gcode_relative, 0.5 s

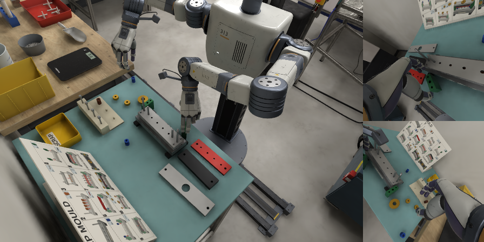R 419 -306 1063, 1 0 -100, 97 26 0, 40, tips 15 19 124, 24 74 126, 6 75 125, -10 40 66, -21 39 59. L 438 2 939, 1 0 -100, -76 -64 -1, 68, tips 15 -5 124, 24 -88 126, 7 -88 125, -10 -40 66, -21 -39 59. Base. Camera 932 324 1709, -50 -34 -79, -61 79 5

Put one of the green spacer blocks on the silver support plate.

T2 G91 G1 X-0.6 Y0.7 Z-6.3 A0.0 B0.0 C0.0 S67.5
